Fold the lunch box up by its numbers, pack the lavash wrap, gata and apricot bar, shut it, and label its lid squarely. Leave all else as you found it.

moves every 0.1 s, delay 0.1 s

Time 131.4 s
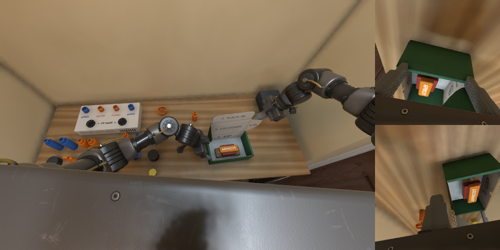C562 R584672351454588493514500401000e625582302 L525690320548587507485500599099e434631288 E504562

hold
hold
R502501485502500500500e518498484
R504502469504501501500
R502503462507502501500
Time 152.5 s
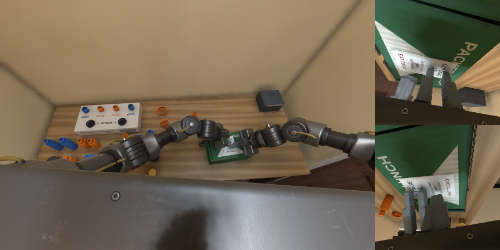C562 R552686320445583509516520403000e633597281 L553688330561578513483497599015e453627292 E504562

R501511500
R501506496
R502503491
R503503484
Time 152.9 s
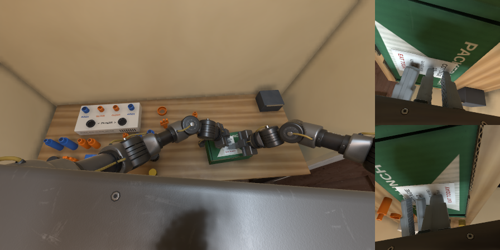C562 R553688319445583509515521403000e633598280 L553688330561578513483497599015e454627292 E504562

R504503479
R504502480
R504498483499500500540 L499504500
R509480490500500500540 L497489499499500504500
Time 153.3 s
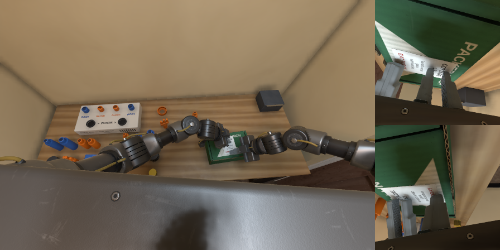C562 R554688312445583509515521403000e636598276 L553688330561578513483497599015e453627292 E504562

R516461497500500500540 L493472498498500506540
R527453503500500500540 L484460497497501507540
R534457505500500500535 L472463494497501508540
R540460508 L464467493497501508540
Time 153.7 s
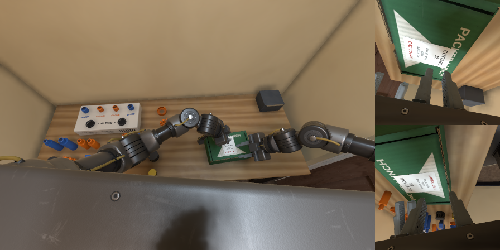C562 R563673312445583509515521403053e644586271 L547676328554584510484498599032e452626294 E504562

R539463509 L461470492498500508528e491495510
R525477506 L461471493498500508500e488487522
R510491503 L463473494498500507500e480474539
R500500500 L474483496498501505500e482476535
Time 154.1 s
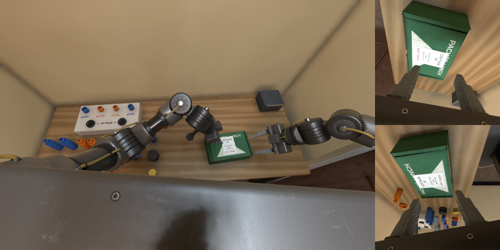C562 R573663314445583510515521403060e650577268 L532664326546589508484499599060e446622302 E504562

Le490485520
hold
L500499499
R501500499
